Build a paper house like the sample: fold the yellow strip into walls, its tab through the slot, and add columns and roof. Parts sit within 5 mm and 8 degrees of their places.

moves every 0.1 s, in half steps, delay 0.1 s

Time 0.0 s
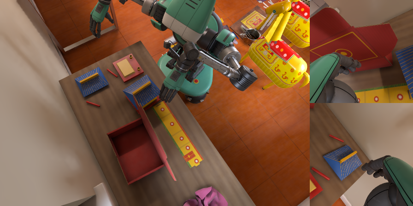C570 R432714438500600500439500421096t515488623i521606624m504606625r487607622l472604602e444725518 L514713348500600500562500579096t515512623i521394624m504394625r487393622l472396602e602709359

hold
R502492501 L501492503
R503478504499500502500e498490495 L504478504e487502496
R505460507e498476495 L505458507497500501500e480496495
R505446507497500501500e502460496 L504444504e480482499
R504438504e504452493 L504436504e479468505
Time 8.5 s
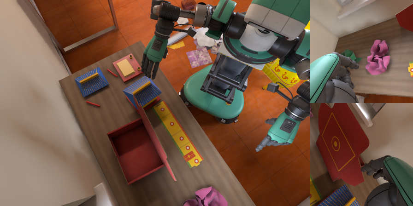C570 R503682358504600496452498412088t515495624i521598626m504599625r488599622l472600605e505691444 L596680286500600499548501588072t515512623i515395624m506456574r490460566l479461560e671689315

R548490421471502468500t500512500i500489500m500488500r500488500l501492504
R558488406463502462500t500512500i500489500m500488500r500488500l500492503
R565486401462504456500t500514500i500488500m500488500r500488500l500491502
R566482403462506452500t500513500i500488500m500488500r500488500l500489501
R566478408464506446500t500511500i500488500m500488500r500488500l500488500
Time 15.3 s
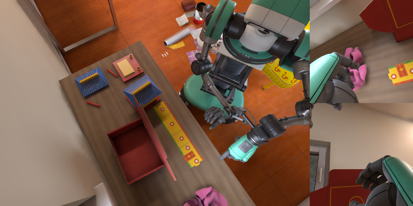C570 R567738310427489432475412541031t515523624i521570625m504570625r488571622l472572609e569766409 L569719276505599510574489567072t515512623i515395624m506456574r490460566l479461560e658699316

L435690456494524508500e457552514
L453666459488518510500e466546514
L471636463485514508500e473542513
L486600470486510506500e481532511
L492562480488506505500e489520508
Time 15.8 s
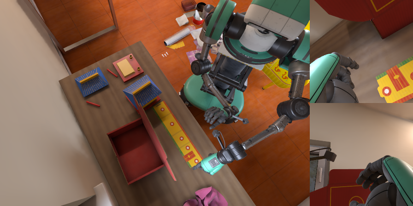C570 R567738310427489432475412541031t515523624i521570625m504570625r488571622l472572609e569766409 L556760266502600504585497552072t515512623i515395624m506456574r490460566l479461560e648710319

L496528489e496510503
hold
hold
hold
hold
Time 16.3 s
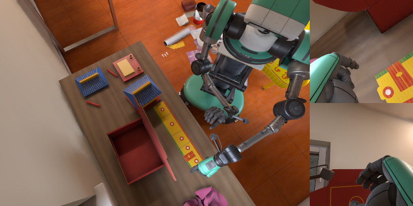C570 R567738310427489432475412541031t515523624i521570625m504570625r488571622l472572609e569766409 L556766263500600500586500551072t515512623i515395624m506456574r490460566l479461560e648711320

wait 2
L502510501t500499501i500506502
L502522501t500493502i500513502
L502540501t500488501i500516498
L500548500t500488501i500512496
L500546500t500490499i500509489
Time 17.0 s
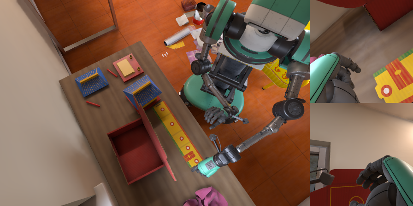C570 R567738310427489432475412541031t515523624i521570625m504570625r488571622l472572609e569766409 L556771264500600500586500551054t515503625i515411624m506456574r490460566l479461560e647714321

L502532501t500492495i501511485
L501516503t500490488
Lt501489483i501503493
L500498500t500493489i499499500
Lt500495500i501506498m500500499r500500499l500500499
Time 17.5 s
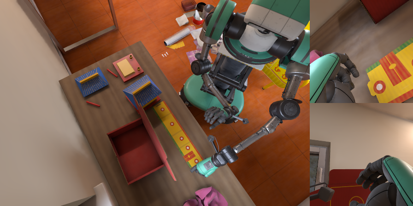C570 R567738310427489432475412541031t515523624i521570625m504570625r488571622l472572609e569766409 L556777264500600500586500551032t516486611i516423608m506456574r490460566l479461560e647717321

Lt499501499i500501499m500501500
Lt500496497i500503498
Lt501489494i501506498m500500497r500500498l500500498
L500498500t501499498i500498501m500499500r500500501l500500501
Lt500503499m500500501l500500501
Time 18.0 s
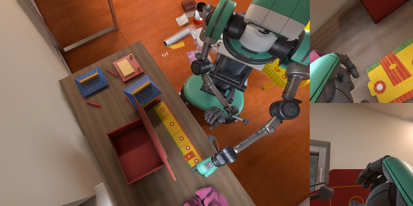C570 R567738310427489432475412541031t515523624i521570625m504570625r488571622l472572609e569766409 L556777264500600500586500551020t516478607i517429606m506457573r490460565l479461558e647716321

Li499495501m500500502
hold
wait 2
L499504502
L497512505
L496522507
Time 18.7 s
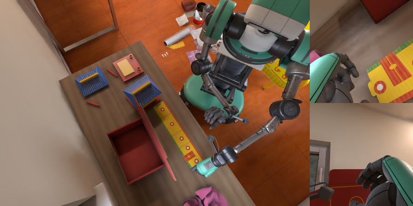C570 R567738310427489432475412541031t515523624i521570625m504570625r488571622l472572609e569766409 L556778264500600500586500551028t516483606i516424607m506456574r490460566l478461560e646717322

L497526505
L499524502
L500516500
L500508500
hold
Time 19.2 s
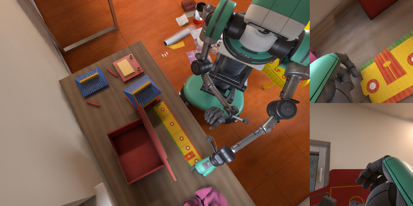C570 R567738310427489432475412541031t515523624i521570625m504570625r488571622l472572609e569766409 L555783264500600500586500551028t516483606i516424607m506456574r490460566l478461560e645719323

hold
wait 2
L502500501
L502502501
L500504500
L500504500
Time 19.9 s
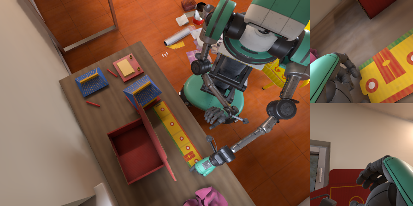C570 R567738310427489432475412541031t515523624i521570625m504570625r488571622l472572609e569766409 L555783265500600500586500551028t516483606i516424607m506456574r490460566l478461560e645719323

hold
hold
Lt501495500i501505501
hold
hold
Lt500498500i500505500
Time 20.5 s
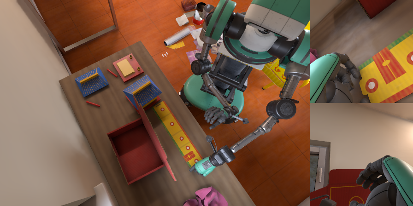C570 R567738310427489432475412541031t515523624i521570625m504570625r488571622l472572609e569766409 L555784264499600500586500551022t517479606i517428607m506456574r490460566l478461560e645719323

Li500505500
Lt500499500i500505500
Lt501497500i501504501
Lt501496500i501504501
Lt501496500i501504501
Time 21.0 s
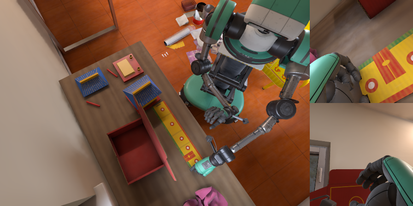C570 R567738310427489432475412541031t515523624i521570625m504570625r488571622l472572609e569766409 L555784265500600500586500551016t517476606i518434607m506456574r490460566l478461560e645719323

Lt500496500i500505500
Lt500500499i500501499r500500499
Lt500497498i500504498m500500497r500500497l501500498
L500502500
Lt500496499m500500497r500500497l501500497
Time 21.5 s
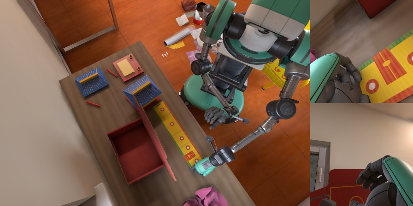C570 R567738310427489432475412541031t515523624i521570625m504570625r488571622l472572609e569766409 L555784265500600500586500551013t517474607i517435608m506456572r490460564l479461558e645719323

Lm500500497r500500497
Lm500500497l500500497
Lm500500497r500500497
hold
L500498500498500499500i501505498m500500497r500499498l500499498
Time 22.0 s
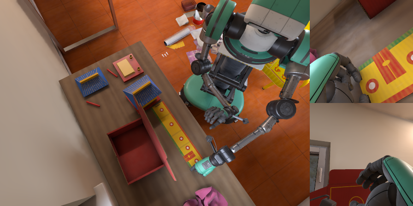C570 R567738311427489432475412541031t515523624i521570625m504570625r488571622l472572609e569766409 L555783265500600500586500551013t517474607i517435608m506456568r491460560l479461555e645719323

L499492502497500496500
L499478502496500496500t500498498m500499498r499499499
L498462504491500496500t500499499i501504499r499499499l500499500
L497442505486500493500m500500501r499499500
L496428509483500489500t499499499r500499501l500500501
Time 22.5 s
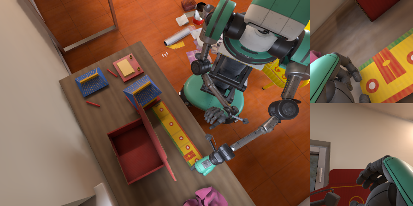C570 R567738310427489432475412541031t515523624i521570625m504570625r488571622l472572609e569766409 L555777265504600494586500551014t518474607i518435608m506456566r490459559l478459553e647716321

L491412513479500487500m500500502
L491404518478500487500
L488396523476502486500t499498498e498436495
L486394529474500485500i501505498
R495500497 L484400532474500485500t500497499m500500499r500500499l501500499
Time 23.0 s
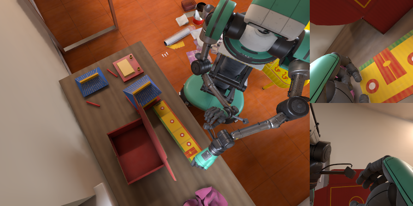C570 R567738310427489432475412541031t515523624i521570625m504570625r488571622l472572609e569766409 L553753269515596474586500551014t517474607i518435608m506456568r490458560l478460554e648702319

R487504491 L483410534477500484500t500497499m500500498
R476508481 L487424527482500487500r500500498l500499498
R469512473500502500500 L488440523485500490500t500497498m500500498
R463514471e487486476 L494460517490500493500
R463512471e479482471 L496476512494500495500
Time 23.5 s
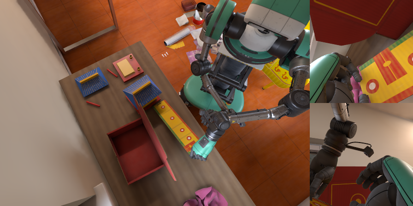C570 R561740306427489433475412541031t515523624i521570625m504570625r488571622l472572609e568764405 L550735275524589460586500551013t517474607i518435609m506456565r490458558l478459552e643693321

R468512475e482484478 L499488506
R476508481
R489504490 Lt499498498
R497500496 Lt500499499i500504498m500500501r500500501l501500501
Lm500500502l501501502
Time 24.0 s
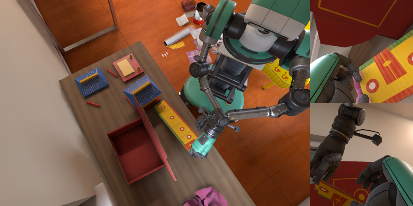C570 R556742301427489433475412541031t515523624i521570625m504570625r488571622l472572609e566762402 L550734275525588459586499551013t517474607i518435609m506456565r490458558l478459552e643692322

Lr500500502
Lm500500502
R499500497
R496498491499500497500e496492489
R487498480r500497500l500497500e490484479
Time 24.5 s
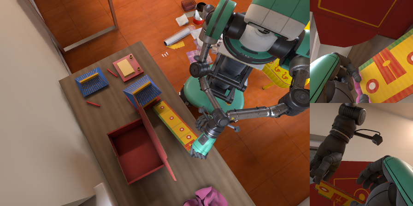C570 R556742301426490433475412541031t515523624i521570625m504570625r488571622l472572609e565761401 L550734275525588459586499551013t517474607i517435608m506456567r490458560l479460554e643692322

R480496472500498496500t500506499i500497499m500498499e485478472
R473496469t500501500i500498500m500498500l500498500e485476472
R470496470t500503500i500496500m500495500r500495500l500495500e488476474
R474498476t500502501r500495500l500495500e488480479
R483498485i500496500m500495500e490484484
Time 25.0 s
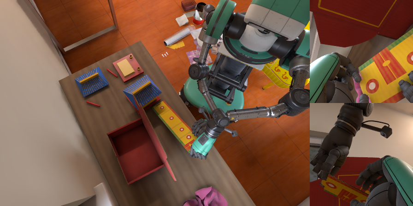C570 R550742293427491432473413541024t515527624i521566625m504565625r488564622l472566609e562755394 L550734275525588459586499551013t517474607i517435608m506456567r490458560l479460554e643692322

R491498491t500504500i500496500m500495500r500495500l500494500e491490491
R496496496500498500500t500505500i500496500m500495500r500495500l500494500
Rt500505500i500495500m500495500r500495500l500494500
R502500501500500500500t500504500i500495500m500495500r500494500l500494500
R501500503t500505500i500495500m500495500r500495500l500494500
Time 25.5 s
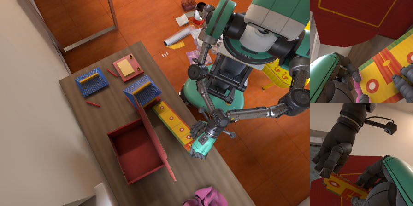C570 R548742292427491432473413541011t516533624i521559625m504558625r488557622l472558609e561754393 L550734275525588459586499551013t517474607i517435608m506456567r490458560l479460554e643692322

Rt499505500i500495500m500495500r500494500l501495500
Rt499505500i500495500m500495500
Rt500505500i500495500m500496500
Rt500505500i500495500m500497500
Rt501506498i500498499m500499499r500496500l500497500
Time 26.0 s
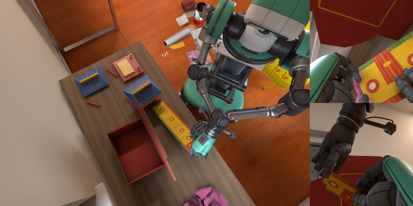C570 R548742292427491432473413541000t515538625i521553626m504552626r487552622l473553609e561754393 L550734275525588459586499551013t517474607i517435608m506456567r490458560l479460554e643692322

Rt501513495i499494497m500497498
Rt502521491i499490495m500494497r501496498 Lt499499499i501503499
Rt502521491m500494497r501495498 L499500502498500499500i500501500
Rt502521491i499489496m501494497l500498500 Lt500501500i500499500
Rr500497498 Lt500502500
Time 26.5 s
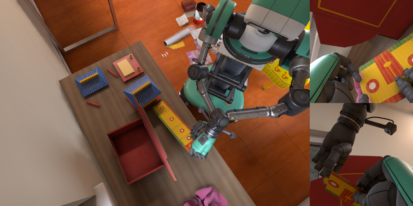C570 R548742292427491432473413541000t515540624i521553625m504551625r487549622l473550610e561754393 L550734275525587459586499551014t517474607i517434609m506456567r490458560l479460554e643692322

Rr501496498 Lt500503501i500498500
Lt500503501i500497500
L499496502t500505500i499493500m500500501r500500501l500500501
L496480509t498508500i498490499m500501504r500501503l500500502e500486504
Ri500488494r500498499 L491460518i499492499m500501505r500501505l500500503e494476508
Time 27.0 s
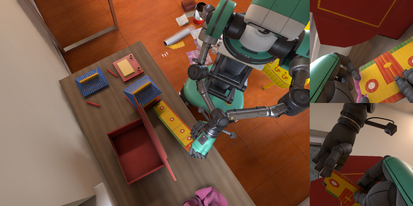C570 R548742292427491432473413541000t515541624i520553626m505551625r488549622l473548610e561754393 L550733276525587459586499551024t517481607i516427608m506456569r490459561l478460555e642691322

L487450525t499503499m500500504l500500502e492470512
L486452524502500501500i500499500m500500503l500500502e487478512
L490468515r500500502
hold
Ll500501501
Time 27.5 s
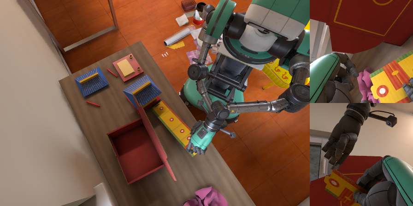C570 R548742292427491432473413541000t515541624i521553625m505551625r487549622l473548610e561754393 L547724280525588459586499551028t516483607i516423608m506457574r490459566l478460558e640687324

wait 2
Lt501500501i500499502m500500501
Lt502504508i500493510m499499512r500500503l501500501
Lt503513515i501483516m498489532r499499525l502503514
Lt499523515i503478513m498460546r496474550l499491538
Lt498523508i504484506m498441537r497446550l495459547
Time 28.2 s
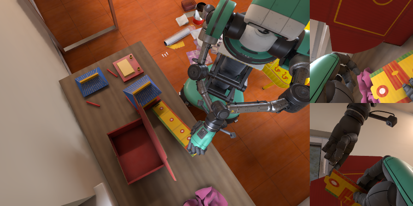C570 R548742292427491432473413541000t515541624i521553625m505551625r487549622l473548610e561754393 L547724280525588459586499551056t518496622i517405624m504445608r489458594l480464576e640687324

Li504493502m500457519r498437528l491434527
Lt499506500i503496500m500477502r501463506l492447505
Rt500520492i499488495r501497498 Lt499503499i501497499m500489499r501484498l499477495
Lr500493499l501493496
Ll501496498
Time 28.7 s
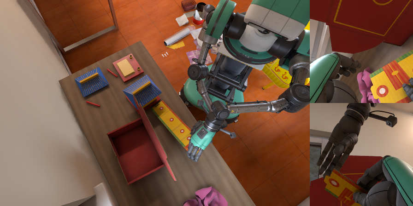C570 R548742292427491432473413541000t515541624i520553625m505551625r488549621l473548610e561754393 L547724280525588459586499551096t515512623i521397625m504395625r488396622l472400604e640687324

Lt500501500m500499500
hold
Ll500499500
R503500499502500501500 L502498501t500490502i500502500m500505500r500504500l500502501
R503500499504500506500 L507498504498504499500t500488502i500507500m500510500r500510500l501506503
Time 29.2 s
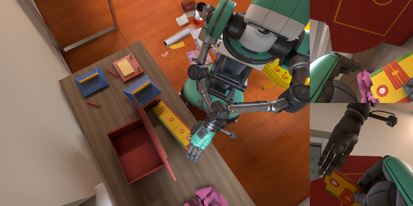C570 R549742292427491432473413541000t515541624i520553625m505551625r488549621l473548610e561754393 L547724280525588459586499551096t515511624i521400626m504395625r487394622l472397603e640687324

R507500499508498511500r500498499 L515498505499508497500t500489501i500508499m500512500r500511500l500510505
R510500498513498520500 L525496508500514496500t500489500m500512500r500511500l500511504
R517500497518496527500 L532494512501520494500t500490500i501507499m500512500r500511500l500512503
R521502495524496537500 L541492516501524494500t500489500i501511500m500512500r500511500l500510501
R522502496529496541500 L547492519502528492500t500489500i500513500m500512500r500511500l500511500
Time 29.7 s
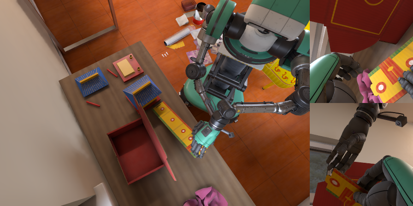C570 R552742291431486429489405529000t515541624i520554625m505551625r487549621l473548610e556755396 L553723282522587456592496539063t515492625i521414625m504414625r487413622l473416609e649686320

R522502496531496545500 L551492519501532489500t500490500i500512500m500512500r500511500l500511500
R522500496532496547500 L551492519501532489500t500491500i500512500m500512500r500512500l500504500
R521500497534498548500 L551492519501532489500t500491500i500505500m500505500r500507500l500505500
R521500499534500548500 L551494519499532488500t500497500i500505500m500504500r500506500
R517500502532500547500 L549496518500534487500t500496500i500502500m500502500e555494494
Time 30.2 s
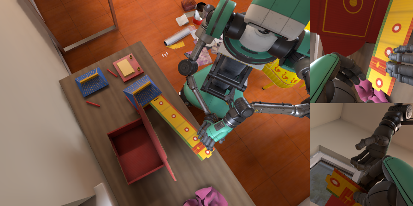C570 R557742290438481424525403504000t515541624i520554625m505551625r487549621l473548610e547754400 L564721286517585451598489515036t515479625i521428625m504428625r488426622l472426609e662687316

R516500504532500547500 L549494518500532487500t500497499i500503500m500503500
R514498503532502547500 L547492519500532487500t500498500i500501500m500501500
R515500505535504546500 L547494519500532487500t500499500
R513498506535504546500 L545496518499532488500
R512498508535504546500e454474530 L546496516497530487500
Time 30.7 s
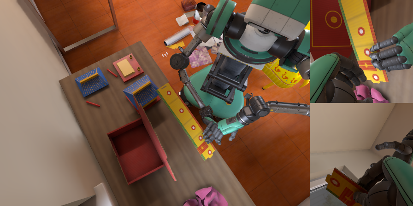C570 R562742291445480419563427475000t515541624i520554625m505551625r487549621l473548610e532749410 L577720291511583445596477485031t515476625i521431625m504430625r488429622l472428609e677686315

R509496509535506546500e457472528 L543496517498530486500
R508496511536506545500 L541496516498532486500
R506496514536506545500 L541498516496532485500
R505494516536506545500 L541498516496530485500
R504492515536506545500t499519492i500486495r500499500e466464514 L539496515496530485500
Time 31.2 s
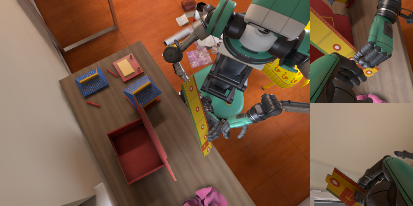C570 R564742294448484416583467454000t515541624i520554625m505551625r487549621l473548610e523744417 L587719295505580440585465461031t515476625i521431625m504430625r488429622l472428609e686687316

R503492517538506544500e462448504 L537498516496530485500
R500492518539506542500e461432494 L537500516496530482500
R501494521539506542500e462422486 L535500515496530482500
R497494523542506541500 L535500515495530484500
R496494525545506540500 L533502514495530484500
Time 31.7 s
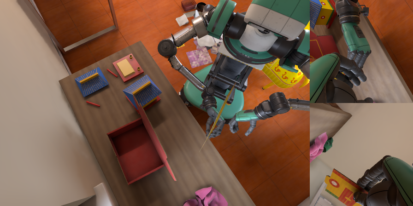C570 R564740299448492415584515448000t515541624i520553626m505551625r487549622l473548610e514727415 L596719299499577436566452442031t515476625i521431625m504430625r488429622l472428609e691687317

R494492526546506538500 L534500513495528484500
R494494526544504538500 L531500513494528481500
R490492529545504536500 L530502513494528481500e509490504
R489490530547502535500 L529502514494528481500
R490488533548502533500 L527502513493528483500
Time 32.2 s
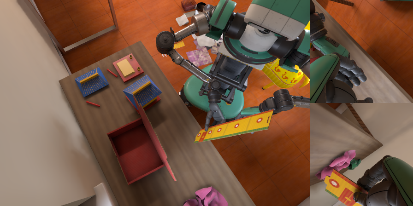C570 R562739305446506416569559459000t515541624i520553626m505551625r487549622l473548610e511707410 L604719302494574433542440432031t515476625i521431625m504430625r488429622l472428609e694686318

R487492534549500531500 L527504513493528483500
R485492535550500529500 L525504513491528482500
R482490536554498527500 L523504512492526480500
R481488538555496525500 L521506511492526480500
R480486539553494524500 L521506513492526480500
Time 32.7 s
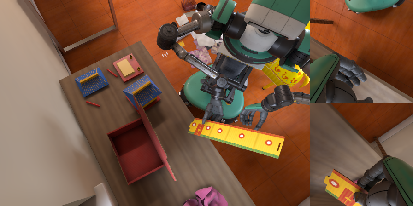C570 R558737315443527422550586493000t515541624i520553626m505551625r487549622l473548610e513692406 L610721305489570429515431429031t515476625i521431625m504430625r488429622l472428609e696686318

R479486541552492521500 L519506512491526482500
R477486542554490518500e513460491 L519506512489524481500
R476486544555488516500 L518506509489524481500
R473486545554486513500 L515508510490524479500e497488501
R471486544553486511500 L513506509489524481500e495488502
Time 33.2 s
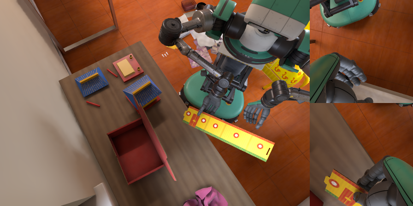C570 R553735326445550433533587538000t515541624i520553626m505551625r487549622l473548610e516683405 L614722307484566427488425435031t515476625i521431625m504430625r488429622l472428609e696685319

R471488541547486508500t499519492r501497499 L512506508491522482500
R476490535542486505500 L510506507492518485500
R481494529534490504500 L508506506495512488500
R486494520523494503500 L504504504496508491500
R490496511513496502500 L504502502498506495500
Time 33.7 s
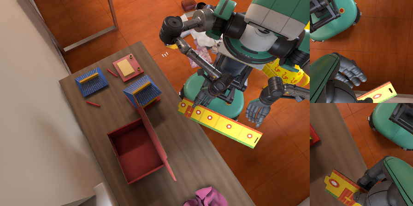C570 R547733335448567447523571567000t515541624i520553626m505551625r488549622l473548610e517681405 L616724309482563425470424443031t515476625i521431625m504430625r488429622l472428609e695684319

R496498504506498501500
hold
hold
hold
L499506502499498502500
L501514503500496504500t500498500i500502500m500502500r500503500l500503500
